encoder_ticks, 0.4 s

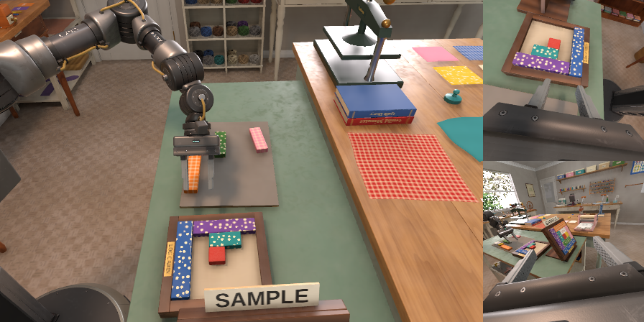R joints -3 51 52 135 -64 15 -100, 429 -382 292, 76 65 -7, 65 -75 12, 110. L joints 107 63 -122 109 -32 24 -114, 513 276 102, 15 -69 -71, -98 -21 -1, 49. Torso joints 673. Base. Camera 708 -221 681, -13 71 -69, 98 17 0
2015,2623,2642,3585,1321,2218,905,110,3265,2761,665,3290,1686,2320,753,49,673,0,0,2048

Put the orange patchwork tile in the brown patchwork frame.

2015,2623,2641,3585,1321,2217,905,110,3298,2893,633,3276,1589,2396,601,49,673,0,0,2048
